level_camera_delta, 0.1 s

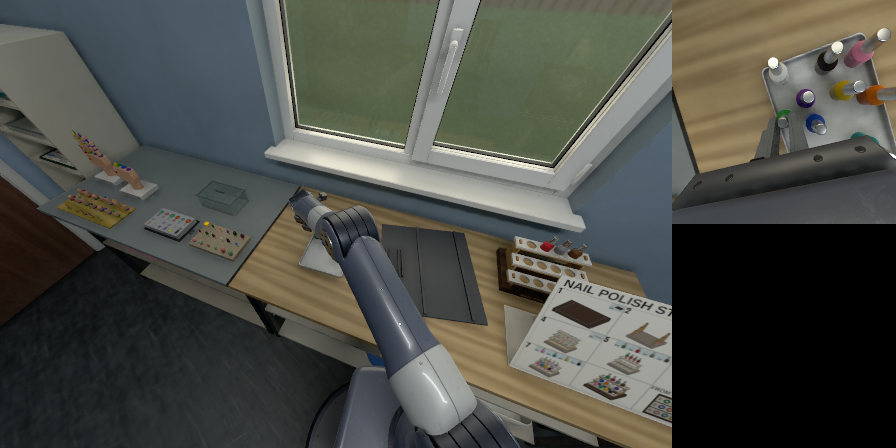R -78 744 635, 12 94 33, 94 0 -35, 14. Base. Camera 810, 0 75 66, 100 0 0

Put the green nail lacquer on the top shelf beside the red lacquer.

R500494500500500500495
